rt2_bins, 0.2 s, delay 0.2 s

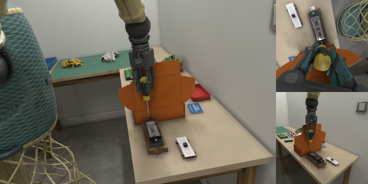R 560 -42 212, 1 5 -100, -83 56 2, 31. Camera 456 -809 549, 9 90 -42, 98 -15 -12

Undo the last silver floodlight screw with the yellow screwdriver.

0 128 128 128 127 123 208 206
